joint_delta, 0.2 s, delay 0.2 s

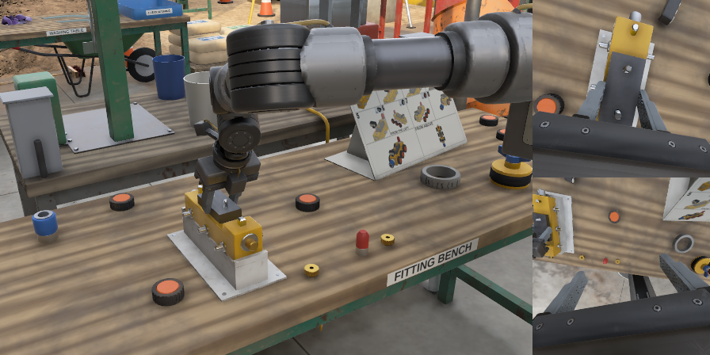R joints 144 -15 -135 79 -33 61 -165, 506 51 1249, 0 0 -100, 0 -100 0, 110. L joints 94 53 -114 101 -46 -12 -68, 589 352 945, 40 -16 -90, -38 -93 0, 48. Torso joints 795. Base. Camera -64 1060 1448, 55 -72 -42, -80 -60 -1

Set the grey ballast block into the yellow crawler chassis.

R502502501502500500501500 L502503503506496499503490 B500500500
